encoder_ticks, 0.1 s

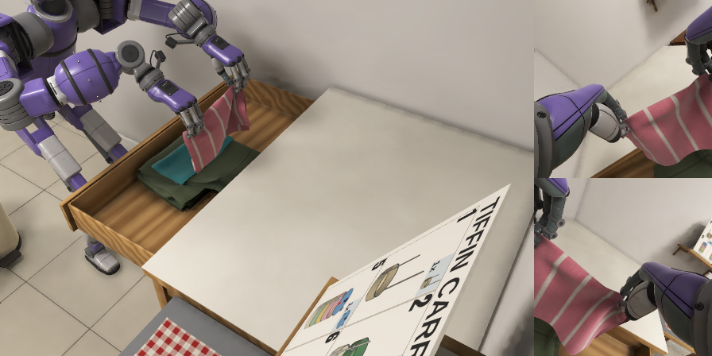R joints 124 32 -81 95 46 -75 67, 665 -73 987, 25 3 -97, 97 -1 25, 0, tips 17 46 121, 21 60 125, 3 59 124, -13 55 122. L joints 108 27 -52 95 33 -91 46, 665 104 1011, 25 5 -97, -97 1 -25, 0, tips 16 -43 122, 21 -57 125, 5 -55 125, -13 -51 122. Torso joints 328. Base. Camera 1400 -783 1744, -43 59 -68, 83 56 -3
3460,2415,1128,3134,2574,1195,2806,0,17,46,121,21,60,125,3,59,124,-13,55,122,3272,2353,1454,3130,2425,1017,2566,0,16,-43,122,21,-57,125,5,-55,125,-13,-51,122,328,0,0,2048

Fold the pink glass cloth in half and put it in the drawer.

3430,2408,1117,3149,2506,1215,2850,0,19,65,111,20,44,118,4,52,121,-13,56,122,3231,2384,1451,3163,2387,1062,2579,0,17,-53,118,20,-49,122,5,-52,123,-13,-52,122,328,0,0,2048
